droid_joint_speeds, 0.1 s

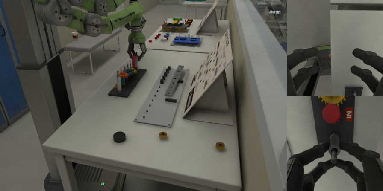R joints -58 4 47 47 139 120 28, 334 206 80, 1 0 -100, -98 19 -1, 12, tips 18 -15 146, 18 14 146, -18 6 143, -18 -6 144. L joints 58 -31 84 57 125 142 -124, 276 510 170, 0 0 -100, 98 -19 0, 59, tips 18 38 138, 18 -37 138, -18 -38 138, -18 38 138. Torso joints 833. Base. Camera 528 -1045 544, -12 86 -49, 99 12 -3

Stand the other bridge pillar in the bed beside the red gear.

[0.00, 0.00, 0.00, 0.00, 0.00, 0.00, 0.00, 1.00, 0.000, -0.056, 0.020, 0.000, 0.084, 0.042, 0.000, 0.042, 0.024, 0.000, -0.042, 0.025, 0.00, 0.00, 0.00, 0.00, 0.00, 0.00, 0.00, 0.53, 0.000, 0.000, 0.000, 0.000, 0.000, 0.000, 0.000, 0.000, 0.000, 0.000, 0.000, 0.000, 0.000, 0.000, 0.000, 0.00]
